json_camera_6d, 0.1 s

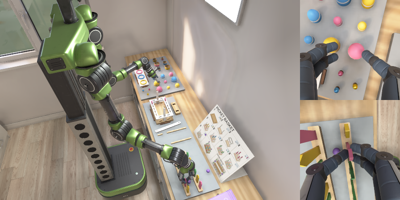R 213 480 1194, 1 85 53, -97 14 -20, 1, tips 0 -10 145, 12 9 146, -12 8 147. L 69 -184 1807, 44 38 81, 41 72 -56, 43, tips 0 31 145, 12 -30 146, -12 -29 146. Base. Camera 2070, -7 -70 -71
{"right": {"position": [0.213, 0.480, 1.194], "rotation": [0.246, 0.511, -0.824, -0.969, 0.137, -0.204], "gripper": 0.001, "thumb": [0.000, -0.010, 0.145], "index": [0.012, 0.009, 0.146], "middle": [-0.012, 0.008, 0.147]}, "left": {"position": [0.069, -0.184, 1.807], "rotation": [0.797, -0.583, -0.160, 0.411, 0.717, -0.563], "gripper": 0.043, "thumb": [0.000, 0.031, 0.145], "index": [0.012, -0.030, 0.146], "middle": [-0.012, -0.029, 0.146]}, "base": [0.000, 0.000, 0.000]}

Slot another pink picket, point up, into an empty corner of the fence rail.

{"right": {"position": [0.212, 0.453, 1.168], "rotation": [0.246, 0.511, -0.824, -0.969, 0.137, -0.204], "gripper": 0.000, "thumb": [0.000, 0.000, 0.141], "index": [0.012, 0.001, 0.143], "middle": [-0.012, 0.000, 0.143]}, "left": {"position": [0.069, -0.184, 1.807], "rotation": [0.797, -0.583, -0.159, 0.411, 0.717, -0.563], "gripper": 0.044, "thumb": [0.000, 0.031, 0.145], "index": [0.012, -0.030, 0.146], "middle": [-0.012, -0.029, 0.146]}, "base": [0.000, 0.000, 0.000]}
